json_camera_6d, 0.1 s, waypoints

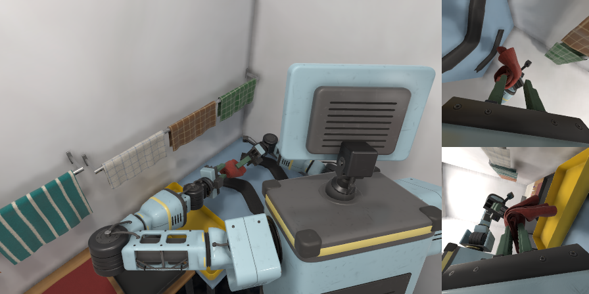R 71 81 1154, -73 47 -50, -33 40 85, 12. L 7 96 1095, 48 -34 81, -9 -94 -34, 35. Base. Camera 1099, 2 -72 -70
{"right": {"position": [0.071, 0.081, 1.154], "rotation": [-0.603, -0.786, 0.138, -0.328, 0.403, 0.854], "gripper": 0.012}, "left": {"position": [0.007, 0.096, 1.095], "rotation": [-0.874, -0.090, 0.477, -0.090, -0.936, -0.341], "gripper": 0.035}, "base": [0.000, 0.000, 0.000]}

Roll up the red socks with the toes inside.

{"right": {"position": [0.069, 0.088, 1.159], "rotation": [-0.612, -0.778, 0.139, -0.325, 0.408, 0.853], "gripper": 0.010}, "left": {"position": [0.004, 0.097, 1.097], "rotation": [-0.889, 0.021, 0.457, -0.148, -0.958, -0.245], "gripper": 0.043}, "base": [0.000, 0.000, 0.000]}
